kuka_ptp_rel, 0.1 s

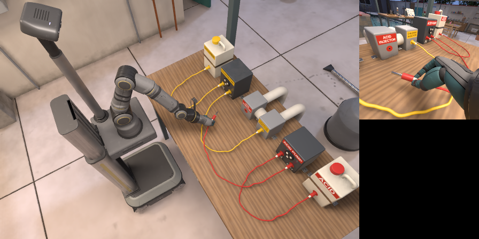R joints 10 15 -23 131 161 14 -107, 467 -215 927, 55 22 -81, 35 -94 -2, 0, tips 12 30 104, 14 47 105, 6 37 55. Torso joints 538. Base. Camera 98 -773 2106, 16 48 -86, 88 -47 -10

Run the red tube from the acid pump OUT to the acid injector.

PTP_REL {A1 -7.30, A2 3.05, A3 -6.94, A4 -1.77, A5 0.00, A6 -1.12, A7 5.17}
SET_thumb({thumb_x 0.0, thumb_y -0.1, thumb_z 0.9})
